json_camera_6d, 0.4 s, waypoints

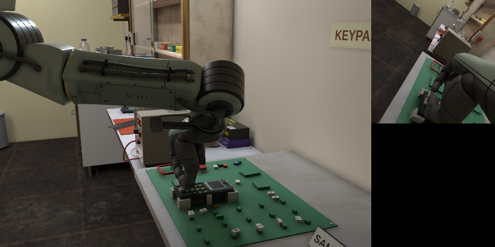R -6 119 730, -5 93 36, -24 -36 90, 0, tips 22 42 129, 25 69 131, 8 53 81, -13 50 72. Base. Camera 342, -1 -97 -26
{"arm": {"position": [-0.006, 0.119, 0.730], "rotation": [-0.970, 0.040, -0.240, -0.239, -0.358, 0.903], "gripper": 0.000, "thumb": [0.022, 0.042, 0.129], "index": [0.025, 0.069, 0.131], "middle": [0.008, 0.053, 0.081], "ring": [-0.013, 0.050, 0.072]}, "base": [0.000, 0.000, 0.000]}

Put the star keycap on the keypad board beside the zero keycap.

{"arm": {"position": [-0.007, 0.125, 0.735], "rotation": [-0.969, 0.040, -0.242, -0.240, -0.363, 0.900], "gripper": 0.000, "thumb": [0.023, 0.046, 0.127], "index": [0.025, 0.065, 0.129], "middle": [0.008, 0.054, 0.079], "ring": [-0.013, 0.051, 0.070]}, "base": [0.000, 0.000, 0.000]}
